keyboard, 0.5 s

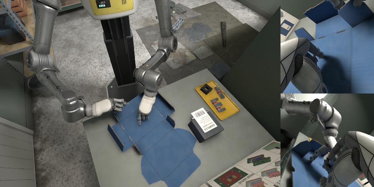R -129 673 313, 57 81 14, 79 -59 18, 28, tips 15 21 122, 16 83 124, 7 47 80, -11 43 71. L -7 751 311, 1 100 0, 35 0 94, 72, tips 9 8 133, 17 -114 134, 7 -47 80, -11 -44 71. Base. Camera 766, -3 86 51, 100 3 0

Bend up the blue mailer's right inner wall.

R> d7 r8 s62 k6 e2 j9 x11 thumb 2 13 -1 index 1 -10 0 L> s1 x2
